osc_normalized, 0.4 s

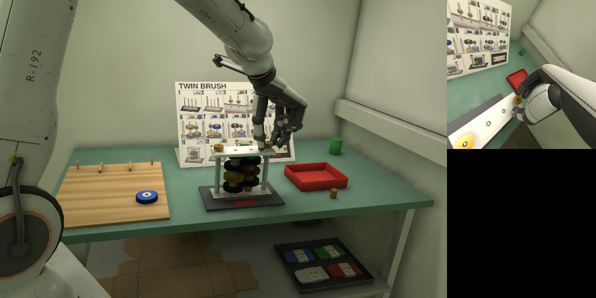R 702 72 170, 0 1 -100, 100 -10 0, 36, tips 22 38 176, 33 95 178, 9 96 178, -14 57 94, -31 55 85. Base. Camera 8 -399 459, 69 63 -36, 69 -72 5

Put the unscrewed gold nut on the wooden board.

[-0.003, 0.034, 0.001, 0.004, 0.004, -0.630, 0.47, 0.000, 0.000, 0.000, 0.000, 0.000, 0.000, 0.000, 0.000, 0.000, 0.000, 0.000, 0.000, 0.000, 0.000, 0.000, 0.000, 0.000, 0.000]
